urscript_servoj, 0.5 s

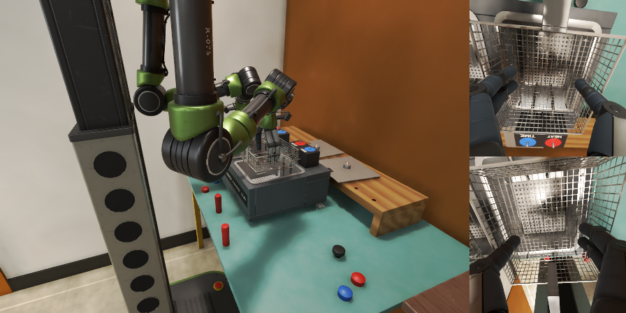R joints -36 -11 118 32 -82 128, 326 26 976, 0 0 -100, 0 -100 0, 86, tips 0 -50 147, 12 53 147, -12 52 147. L joints -11 -19 122 -42 -107 -90, 330 245 964, 0 2 -100, 0 100 2, 85, tips 0 50 147, 12 -53 147, -12 -53 147. Torso joints 769. Base. Camera -26 -659 1321, 30 85 -43, 94 -34 -3
servoj([-0.6251, -0.1998, 2.0643, 0.5528, -1.4306, 2.2398]) # right
rq_move(81) # right
set_thumb([0.000, -0.050, 0.147]) # right
set_index([0.012, 0.053, 0.147]) # right
set_middle([-0.012, 0.052, 0.147]) # right
servoj([-0.2007, -0.3356, 2.1369, -0.7405, -1.8723, -1.5749]) # left
rq_move(83) # left
set_thumb([0.000, 0.050, 0.147]) # left
set_index([0.012, -0.053, 0.147]) # left
set_middle([-0.012, -0.053, 0.147]) # left
set_torso([0.769])
set_base([0.000, 0.000, 0.0000])

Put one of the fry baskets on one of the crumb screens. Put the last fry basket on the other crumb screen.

servoj([-0.6583, -0.1694, 2.0000, 0.5460, -1.3795, 2.2475]) # right
rq_move(0) # right
set_thumb([0.000, -0.085, 0.136]) # right
set_index([0.012, 0.085, 0.135]) # right
set_middle([-0.012, 0.086, 0.135]) # right
servoj([-0.1996, -0.3354, 2.1370, -0.7391, -1.8715, -1.5754]) # left
rq_move(1) # left
set_thumb([0.000, 0.087, 0.136]) # left
set_index([0.012, -0.085, 0.136]) # left
set_middle([-0.012, -0.085, 0.135]) # left
set_base([0.000, 0.000, -0.0002])
